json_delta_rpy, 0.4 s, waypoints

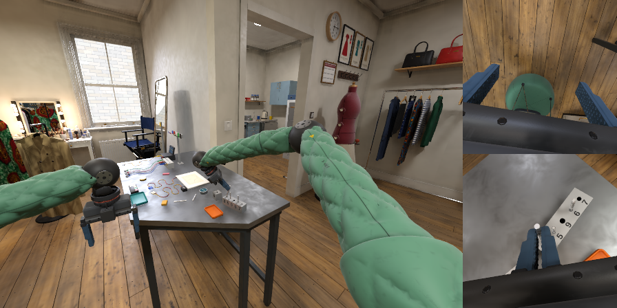R 874 -434 98, -24 -59 -77, -92 38 -1, 7. L 713 54 132, 0 0 -100, 0 -100 0, 110. Camera 146 -47 533, 83 -47 -29, -49 -87 0

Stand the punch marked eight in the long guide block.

{"right": {"position": {"x": 0.4, "y": 1.8, "z": -2.2}, "rotation": {"roll": -3.1, "pitch": 1.6, "yaw": 0.0}, "grip": 0.00}, "left": {"position": {"x": 0.0, "y": 0.2, "z": 0.0}, "rotation": {"roll": -0.1, "pitch": 0.0, "yaw": 0.0}}}
